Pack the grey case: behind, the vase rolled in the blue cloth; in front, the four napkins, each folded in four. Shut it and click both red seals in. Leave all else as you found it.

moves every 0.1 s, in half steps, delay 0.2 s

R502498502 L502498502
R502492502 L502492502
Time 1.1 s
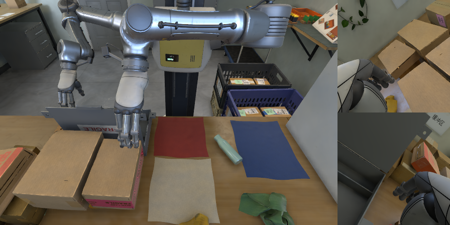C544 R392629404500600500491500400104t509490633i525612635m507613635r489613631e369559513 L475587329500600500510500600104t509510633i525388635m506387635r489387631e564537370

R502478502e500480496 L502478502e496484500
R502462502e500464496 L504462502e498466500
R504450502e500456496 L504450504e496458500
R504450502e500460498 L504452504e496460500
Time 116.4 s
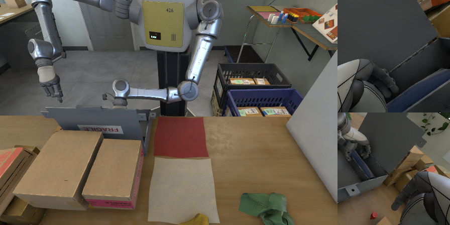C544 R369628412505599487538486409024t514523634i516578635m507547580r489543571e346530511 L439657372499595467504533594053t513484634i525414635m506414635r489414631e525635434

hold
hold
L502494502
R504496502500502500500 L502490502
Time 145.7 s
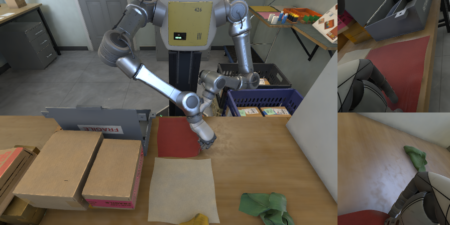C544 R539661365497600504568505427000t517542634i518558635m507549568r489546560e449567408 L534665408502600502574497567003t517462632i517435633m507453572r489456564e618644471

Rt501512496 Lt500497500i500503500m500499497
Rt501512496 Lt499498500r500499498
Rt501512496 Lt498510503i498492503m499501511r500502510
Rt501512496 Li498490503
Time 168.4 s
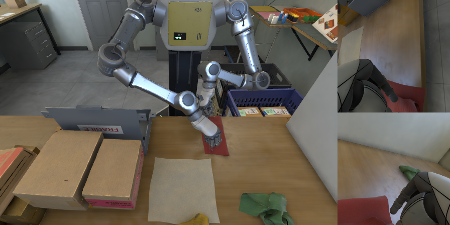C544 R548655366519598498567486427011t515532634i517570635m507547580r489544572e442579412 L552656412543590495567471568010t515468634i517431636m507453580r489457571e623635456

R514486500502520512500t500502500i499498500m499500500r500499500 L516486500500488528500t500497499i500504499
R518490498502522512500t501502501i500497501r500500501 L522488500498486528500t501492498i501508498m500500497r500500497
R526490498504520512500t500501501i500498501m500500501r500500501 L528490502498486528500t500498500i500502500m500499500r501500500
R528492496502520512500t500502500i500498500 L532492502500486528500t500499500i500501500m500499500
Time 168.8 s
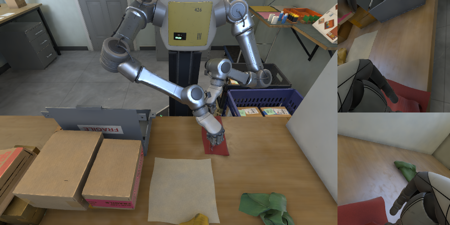C544 R550653366510599498557493418006t516535634i516568635m506547580r489543571e450573409 L555653411524597498566485574003t516463634i517436635m507453580r489457571e630636465

R528494496502520510500t501508498i501493498m500500499r500500498 L532494500500488524500t499503501i499497501m500500502r500500502
R526496496502518510500t500501500i500498500m500501500r500500499 L530496500498490520500t500501500i500499500
R520496496500512508500t500503499i500496499m500500499 L522496502498492516500t500497499i500503499m500500499r500500499
R514496500500508504500t500498501i500502501m500500501r500500501 L516498502500494512500t500499500i500500501m500500499r500500499
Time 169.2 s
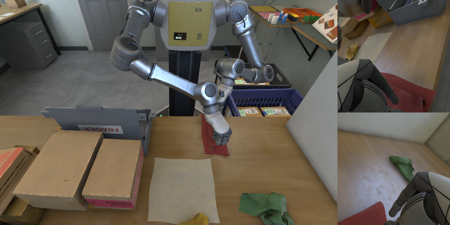C544 R556652364502600500545499411000t517540634i517562635m507547580r489543570e462571407 L561652411506600500560497580003t516464634i517435635m507453580r489457572e638636478

R506496500t500501500i500499500 Li500499500
Rt500505499i501495499m500500499r500500499 L500500502t500496499i500503499m500500499r500500499
Rt500499500i499500500m499500500r500500501 Lt500499500i500501500m500500501r500500501
Ri500502501m500500501r500500501 Lt500499500i500502500r500500501
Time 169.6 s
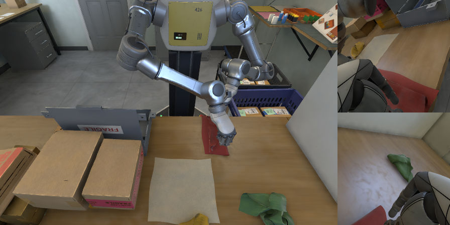C544 R558652364500600500542500409000t517541634i517561635m507547580r489543571e465570407 L563652411500600500558500581000t517462634i517437635m507453579r489457571e640636482

Rm500500501r500500501 L500498502t500496499i501505499m500500498r500500498
R502504504i500501500 L502504500t500501501i500499501m500500501r499500500
R506510506 L504510500t499500500i500501500m500500501r500500501
R508518508 L508518502t499503501i499497501
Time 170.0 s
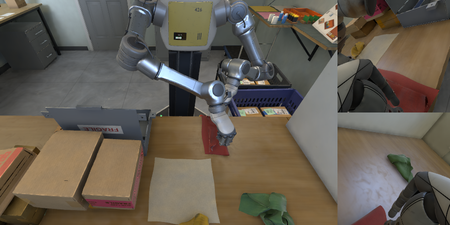C544 R559652364500600500542500409000t517539634i517562636m507547581r489543572e465571407 L563652411500600500558500581000t517459633i518440635m507453579r489457570e641636482

R510522508e520512502 L510522502
R510526510e516516504 L510526502
R508524510 L508526502
R502524508 L502524502
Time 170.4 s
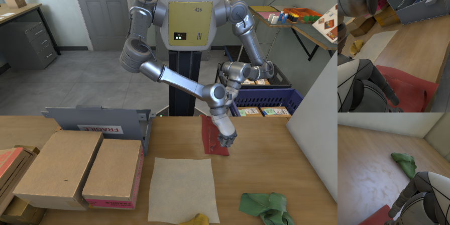C544 R561657365500600500542500409000t517539634i517562635m507547581r489543572e469574407 L566657411500600500558500581000t517462634i517438636m507453580r489457572e642636486

R498520504 L498520502
R494518502 L494518502
R490516502 L490514504
R486508502 L486508504
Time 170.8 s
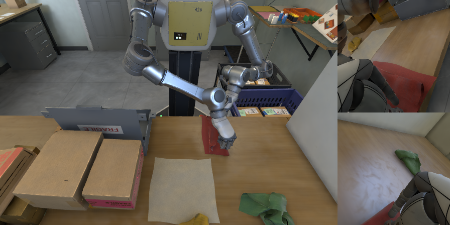C544 R561662366500600500542500409000t517539634i517562635m507547581r489543572e469578408 L566662411500600500558500581000t517462634i517438636m507453580r489457572e642637489

R484502502 L484504504
R484500504 L484500502
R482498504 L482498502
R480498502 L480498504
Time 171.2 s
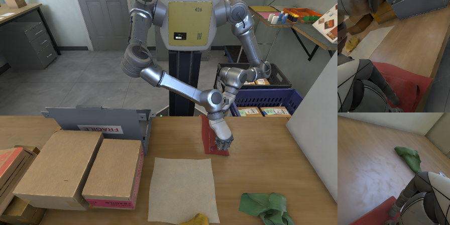C544 R558664366500600500542500409000t517539634i517562635m507547581r489543572e467579408 L563664411500600500558500581000t517462634i517438636m507453580r489457572e639638489

R476498502 L478498504
R476498502e484492498 L474498502
R474498502 L474498502
R474498502 L476498504
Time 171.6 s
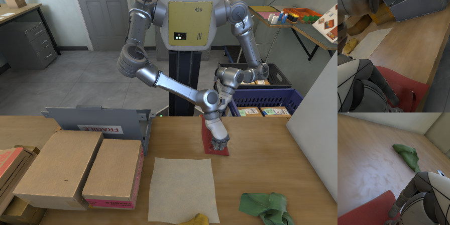C544 R554664367500600500542500409000t517539634i517562635m507547581r489543572e462579408 L558664412500600500558500581000t517462634i517438636m507453580r489457572e636640487

R478498502 L476498504
R482498502 L482498504
R486498502 L486498504
hold
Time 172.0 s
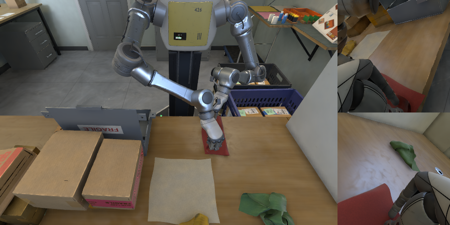C544 R549664367500600500542500409000t517539634i517562635m507547581r489543572e458578409 L554664412500600500558500581000t517462634i517438636m507453580r489457572e632642485

hold
hold
R496498500 L500496502
R492498500 L500494502
R488498502 L500492502
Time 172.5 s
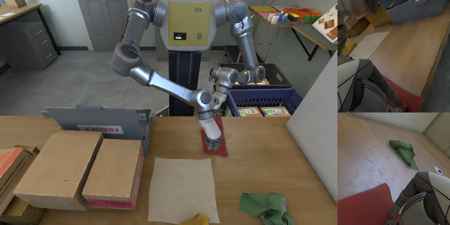C544 R548664366500600500542500409000t517539634i517562635m507547581r489543572e457578409 L553664412500600500558500581000t517462634i517438636m507453580r489457572e631643485

R486498502 L502490502
R484498500 L504490502
R482498500 L506492502
R482498502 L510496502
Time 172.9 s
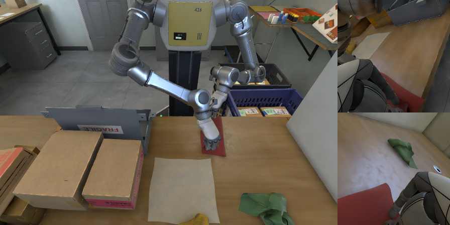C544 R546664366500600500542500409000t517539634i517562635m507547581r489543572e455578409 L554662412500600500558500581000t517462634i517438636m507453580r489457572e632642485

R480498502 L514500504
R480498502 L514500504
R482498502 L514502504
R482498500e490492500 L508504502
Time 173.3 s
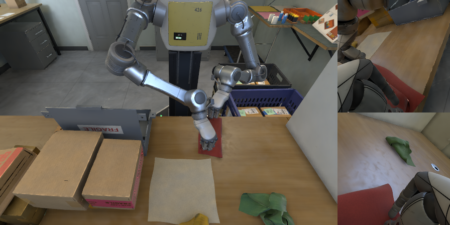C544 R541664366500600500542500409000t517539634i517562635m507547581r489543572e451578409 L557662413500600500558500581000t517462634i517438636m507453580r489457572e634641486

R480498500 L502506502
R482498500 L498506502
R486498502 L498508502
R488496502 L498506502
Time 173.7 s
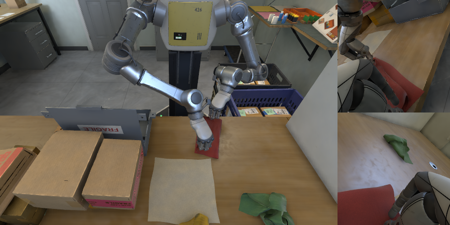C544 R538664366500600500542500409000t517539634i517562635m507547581r489543572e448577410 L558663413500600500558500581000t517462634i517438636m507453580r489457572e635641487

L498504502
R496498502
hold
hold
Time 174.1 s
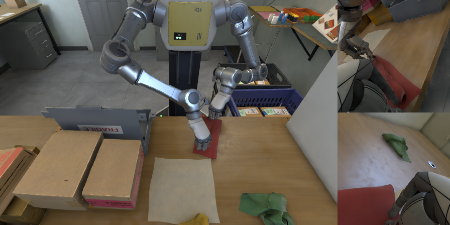C544 R537663366500600500542500409000t517539634i517562635m507547581r489543572e447576410 L558664413500600500558500581000t517462634i517438636m507453580r489457572e635641488

hold
R500494500 L492500502i500499500
R500488500 L486500504
R500486502 L484498504
R502486502 L484498504
R502484502 L484500504
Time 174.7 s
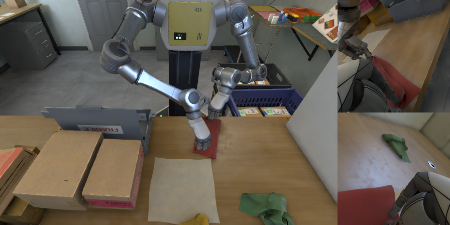C544 R537662366500600500542500409000t517539634i517562635m507547581r489543572e447575410 L556664413500600500558500581000t516462634i517438635m507453580r489457572e633642487

R502484502 L484500504
R502486502 L484498504
R502486502 L482498502i500499500
R502486500 L484500502
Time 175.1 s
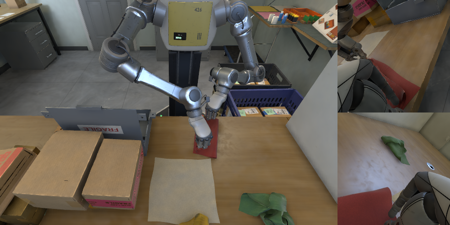C544 R537659366500600500542500409000t517539634i517562635m507547581r489543572e447573409 L553664414500600500558500581000t516462634i517438635m507453580r489457572e631643486

R502486500 L484500504
R502486502 L484498504
R502486502 L484498504
Li499499500
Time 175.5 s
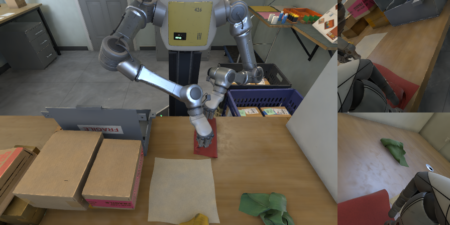C544 R538657366500600500542500409000t517539634i517562635m507547581r489543572e447572409 L549664414500600500558500581000t516462634i517438635m507453580r489457572e628644485

hold
R498498502
hold
Li499499501
hold
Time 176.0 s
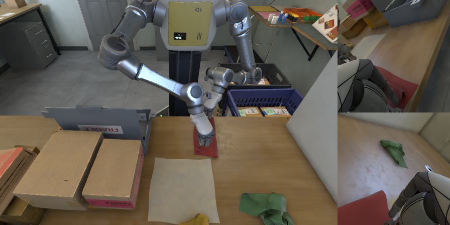C544 R538656366500600500542500409000t517539634i517562635m507547581r489543572e447571409 L548664414500600500558500581001t516462634i517437636m507453580r489457572e627645485

R500498502500498500500 L498496500
R502496500500494500500 L500492500
R504494498500490500500e508486496 L500484502
R508492498500486500500 L502478502i500501499
R512492498500482500500t500498500i500503500 L504476500500504500500t500502500i500499499
R514494496500476500500 L506478498500510500500
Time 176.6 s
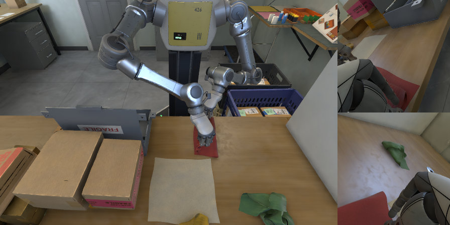C544 R539655365500600500547500412000t517539634i517562635m507547581r489543572e448568408 L548662414500600500558500581001t516462634i517436636m507453580r489457572e627644484

R514496496500474500500t499496500i499504500 L508480498500520500500t500503500i500497500
R516498496500474500500t499496500i499504500 L508482496500526500500t499504500i499495500
R518498496498472498500 L510484494500530502500i499496500
R518498496498472498500t499495500i499506500 L510486494500532502500t499505500i499494500
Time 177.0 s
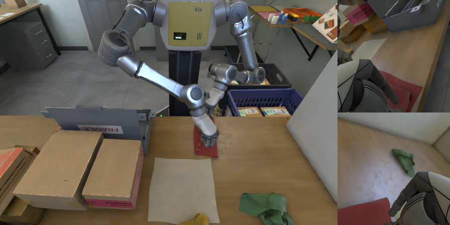C544 R542654364500600500561500421005t516535634i517565635m507547581r489543572e450566408 L550658413500600500567500575004t516464634i517435635m507453581r489457572e633640479

R516498496500472500500t499497500i499504500 L512488492500532500500t500502500i500497500
R518498494500472500500t499495500i500506500 L512488490500532500500t499505500i500495500
R518498494500474500500t500498500i500503500 L512490490500530502500t500502500i500497500
R516496496500478500500t499495500i500505500 L512494490500526502500t499505500i499495500
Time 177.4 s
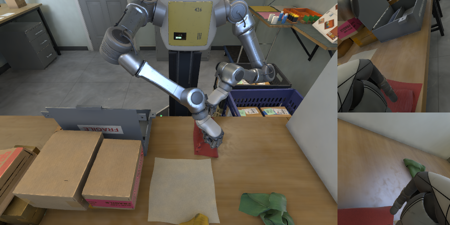C544 R546654363500600500577500436012t515531634i516570635m507547581r489543572e454561406 L552655411500600500582500557011t515469634i517430635m507453581r489457572e641632472

R512496498500482498500t500497500i500502500 L510496492500520500500t500502500i500498500
R508498500500486498500t499495500i500505500 L508496494500516500500t499505500i500495500
R504498500500492500500t499495500i499505500 L504496498500510500500t499505500i500495500
L500498500
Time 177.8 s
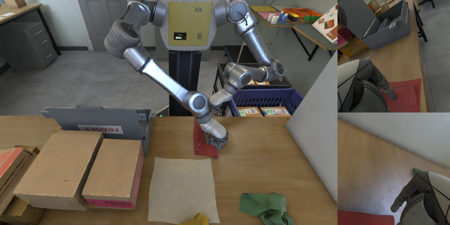C544 R550655361501600500587499450020t514526634i517576635m507547581r489543572e460557406 L555654409500600500592500540019t515474634i517425635m507453581r489457572e646626468

R498498502
hold
hold
hold
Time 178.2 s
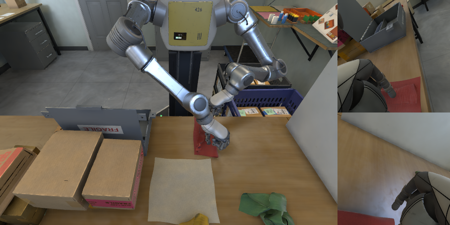C544 R550654361500600500587500451026t514522634i516580635m507547581r489543572e461555406 L555654409500600500592501538025t514478634i516421635m507453580r489457572e647625467

R500502502500498500500t500501500i500499500 L500502502500504500500
R500506502500494500500t500502500 L500506502500508500500t500499500i500501500
R500508502500490502500t500504500i500498500r500500499 L502508502500512500500
R500512500500488502500t501508499i501494500m500500497r500500498 L504512502500516500500t501497500
R502518500502486502500t500501500i500498500m500500499r500500499 L504516500500518500500t500498500i500499500
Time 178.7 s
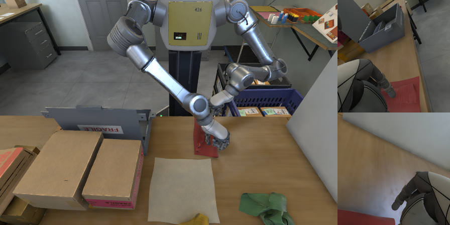C544 R551656361500600500589500454024t514523634i516579635m507547580r489543572e464554405 L555655409499600500594501534024t514477634i516421635m507453580r489457572e648624467

R502518498502484504500t500502500i500498500 L504518500500520500500t500494499i500504500m500500499r500500499
R502516498500486504500t500506499i500495499m500500499r500500499 L504516500498520500500t500499500i500501500m499500500r500500499
R502510500500488502500t500499500i500501500m500500501r500500501 L504512502498518500500t500499500i500503500m499500500r499500500
R498508502500490502500t500502500i500497500m500500501r500500501 L502510502500514500500t500498500i500502500m501500500r499500500
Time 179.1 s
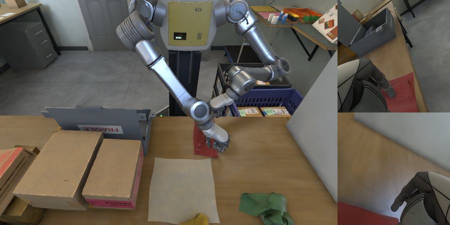C544 R551659360498600501593503464018t515527634i517576635m507547579r489543570e478549406 L557659408499600500598501521019t515473634i517423635m507453580r489457571e650621465

R498506500500492502500t499497501i499501501m500500502 L500506502500510500500t500493499i500507499m501500498r500500498
Lt500501500i500501500m500500501r501500500
Lt500503500m499500501
Rt500499500
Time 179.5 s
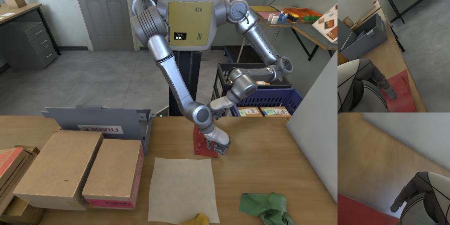C544 R552662360496600501595504470017t515528634i516575636m507547580r489543571e485547407 L557662408499600499599501511013t515470634i517427635m507453579r489457570e650620464

Lr500500501
Li499500500
R498498504
L498500502
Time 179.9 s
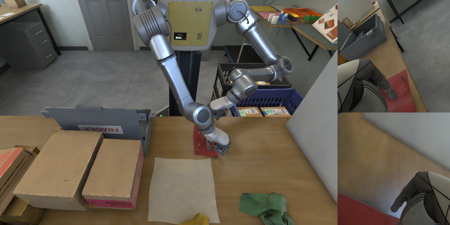C544 R552662360496600501595504470018t515527634i516575636m507546580r489543571e485547407 L557662408499600499599501512018t515474634i516425635m506453580r489457571e650620464

R496498506
hold
hold
hold
R498500504 L498500502
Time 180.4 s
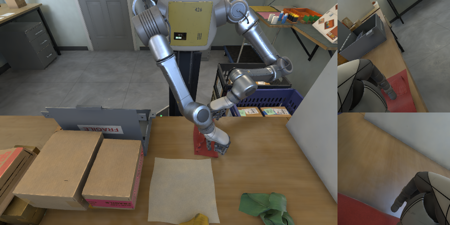C544 R552662360496600501595504470018t515527634i516575636m507546580r489543571e484547407 L557662408499600499599501512018t515473634i516425635m506453580r489457571e650620464

R498502504 L498502502
R498506502 L496506502
R498508502 L496508502
R498510504 L496510502
R498508504 L496510502
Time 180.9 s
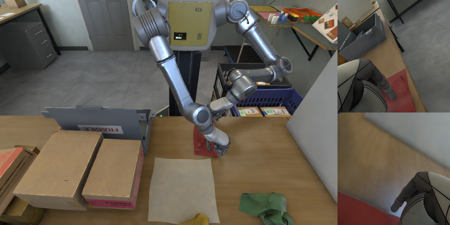C544 R552663360496600501595504470018t515527634i516575636m507546580r489543571e485548407 L557663408499600499599501512018t515473634i516425635m506453580r489457571e650620464

R498506504 L496506502
R498504502 L498504502
L498502502
R498502504
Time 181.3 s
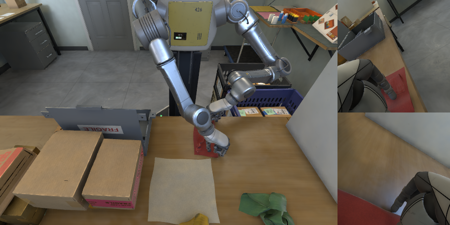C544 R552665360496600501595504470018t515527634i516575636m507546580r489543571e485550407 L557665408499600499599501512018t515473634i516425635m506453580r489457571e649621464

hold
hold
R496502504t500501500i500499500 L498502502t500499500i500500501
R494502504t500502500i500497500 L496502502i500501500
R492502504t500503499 L494502502t501494499i501505499m500500498r500500498
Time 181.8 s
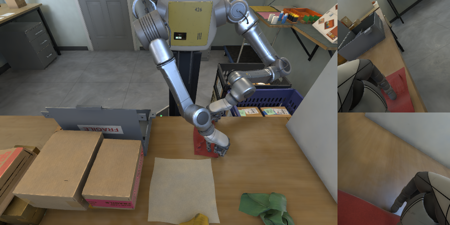C544 R552665360497600501595504470018t515527634i516574636m507546580r489543571e485550407 L556665408499600499599501512018t515473634i516426635m506453580r489457571e649621464

R490504506t500507498i501491498m500501498r500500498 L494502502t501492499i501507499m501500496r500500497
Rt501511498i502487497m500500496r500500497 L494502502t501490498i501509498r500500497
R492504506t501510498i502488497r500500497 L494502502t500492498i501508498m500500497r500500497
R494500506t500507498m500500497r500500497 L494502500t500494499i501506499m500500497r500500497
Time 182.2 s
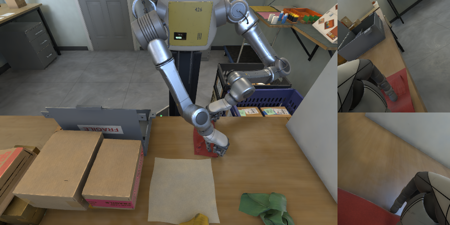C544 R551665360497600501595504470007t516534633i517567634m507547578r489543569e483550407 L555665408499600499599501512006t516466633i517433634m507453576r490457569e648622464

R494500506t499504499i500496499m500500497r500500497 Lt499496499m500500497r500500497
Rt499503500m500500497r500500497 Lt500496499i500503499m500500497r500500497
Rt499502500i500498500m500500497r500501497 L498500502t500496499i500504499m500500497r500499497
Rt499503500i500498500m500500497r500501497 Lt500497500m500500497r500499497
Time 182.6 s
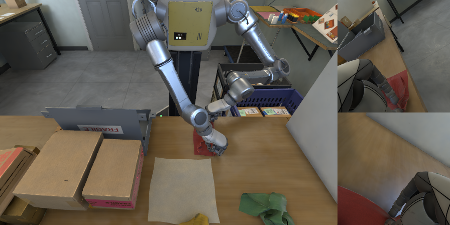C544 R550665361496600501595504470000t517541632i518560632m507547574r489543565e482551406 L555665408499600499599501512000t517461632i518438633m507453573r490457565e648622463

Rt499503500i500497500m500500497r500501497 Lt499497500m500500497
Rt499503499m500500497 Lt499497500i500502500m500499498r500499498
Rt499502500i500498500m500501498r500501498 Lt499497499i500502500m500499498
Rt499500500i500500501r500502499 Lt499497499m500499499r499499499
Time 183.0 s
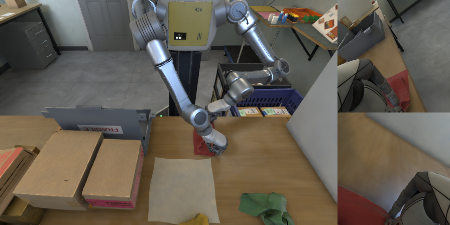C544 R550665361496600501595504470000t517542632i518559633m507547570r489545562e482550406 L555665408499600499599501512000t517458632i518441632m507453569r489455562e648622463

Rt499499501i500502501m500501500r500501500 Lt499499500i500500501m500499499r499498499
Rt499499501m500500502r500500502 Lt499502501i500498501m500499500r500499500
Rt499499501m500500503r500499503 Lt499502501i499497501m500500502r500500501
Ri499502501m500499504r500499504 Lt499502501m500501503r500501503
Rt499498501i499502501m500500504 Lt499502501i499497501m500501504r500501503
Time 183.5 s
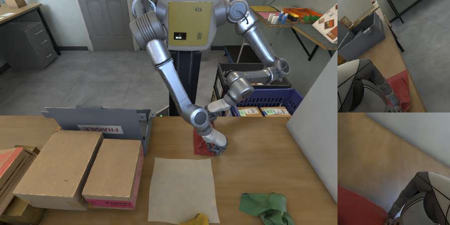C544 R550665361496600501595504470000t517541633i518559634m507548571r489546563e482550406 L555665408499600499599501512000t517459632i518441633m507451568r489454561e648622463

Rm500500503r500499503 Lt499503501i499497501m500501504r500501503
Rm500500503 Li499497501m500500504r500501503
Rr500499502 Lt499503501r500501503
Rt499497501i499503501m500500502r500499502 Lt499503501i499497501m499500502r500501503
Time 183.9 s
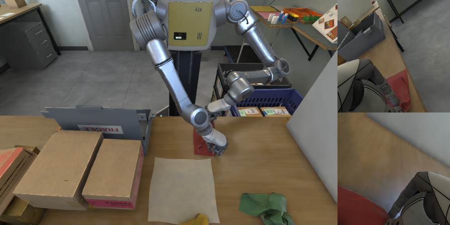C544 R550665361496600501595504470000t517541634i518560634m507547575r489544567e482550406 L555665408499600499599501512000t517459633i518440634m507453573r489455565e648622463

R498500502t499496501i499504501m499500502r500499503 Lt499504501i499496501m499501504r500501504
Rt499495501i499506501m499500502r500500504 Lt499504501i499495502m500500505r500501504
Rm500500502 Lt499505501m500501503r500500503
Rt499496500i499505501m500500502 Lt499505501i499495502m500500502
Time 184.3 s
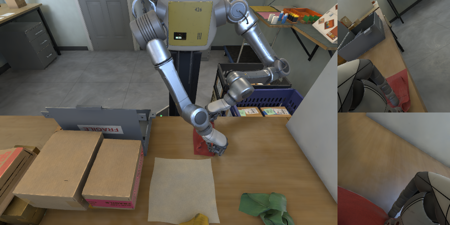C544 R550665361496600501595504470000t517539634i517561635m506547578r489543570e482550407 L555665408499600499599501512000t517461633i517438634m507453578r489457570e648622463

Rt500498500i500503501m500500502 Lt500501501i500497501
Lt500497500i500501500
Rt500504499i499500500r500500499 Lt501492498i501505498m500499498r500500498
Rt501509498i501495499m500500498r500500497 Lt501488496i501509497m500500496r500500497
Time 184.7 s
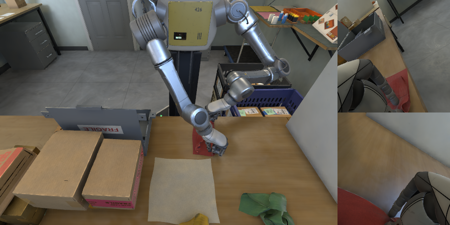C544 R550665360496600501595504470003t516536634i517563635m507547580r489544572e482550407 L555665408499600499599501512001t516463634i517438635m507453580r489456571e648622463

Rt501512497i501491497m500500496 L498502502t501492497i501506498r500500497
Rt500509497r500500497 Lt500494498i501504499m500500497r500500497
Rt500507498i501494498m500500497r500500497 Lt500493498i501505499m500500497r500500497
Rt500506498m500500497r500500497 Lt500493498m500500497r500500497
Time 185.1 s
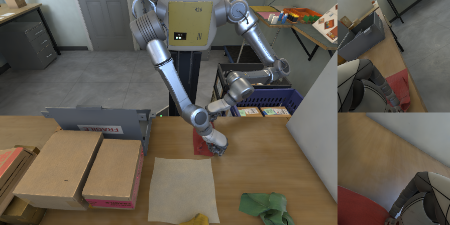C544 R550665360496600501595504470000t517543633i518559634m507547577r489544568e482550406 L555665408499600499599501512000t517458633i518443633m507453576r489456567e648622463

Rt500506498m500500497r500500497 Lt500493498m500500497r500499497
Rt500507498m500500497r500501497 Lt501492498i501505498m500500497r500499497
R498498504t500507498m500500497r500501497 Lt501492498m500500497r500499497
Rt500507498i501493498m500500497r500501497 L498500502t501491498i501506498m500500497r500499497
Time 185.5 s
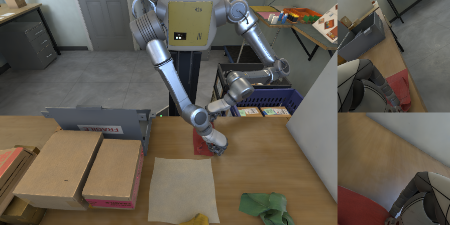C544 R550665360496600501595504470000t517543633i518559634m507548573r489544564e482550406 L555665408499600499599501512000t517458633i518443634m507453572r489455563e648622463

Rt500507498m500500497 Lt500492498m500499497r500499498
Rt500507498m500500497r500501498 L498500502t501492497r500499499
Rt500508497i501492497m500501497 Lt501491497i501507497m500499499
Rt500508497r499501499 Lt501491497
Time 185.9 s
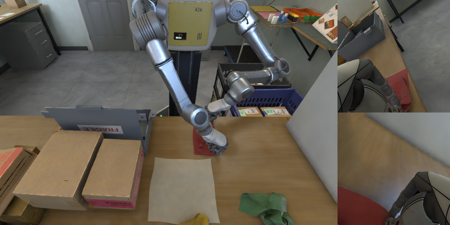C544 R550665361496600501595504470000t517543633i518559634m507548569r489546561e482550406 L555665408499600499599501512000t517458633i518443634m507452568r489454560e648622463

Rt500508497 Lt501491497
Rt500508497r500501500 Lt501491497
Rt500508497 Lt501491497
Rt500508497 Lt501491497
R496496502t500508497 L498496502t501491497
R496492502t500508498 L498494502t501491497
R496488504t500508498 L496490502t501491497
R496486504t500508497 L496486502t501491497
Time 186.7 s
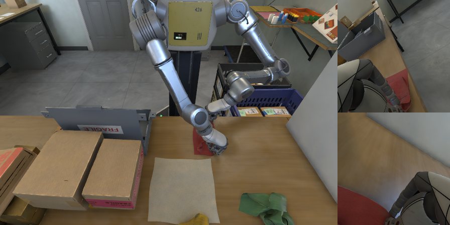C544 R550665360496600501595504470000t517543633i518559634m507549568r489547560e482550406 L555665408499600500599501512000t517458633i518442634m507451568r489454560e648622463

R494484504t500508497 L496482502t501491497
R494482504t500508497 L494480502t501491497
R496482504t500508497 L494482502t501491497
R496484504t500508497 L496486502t501491497
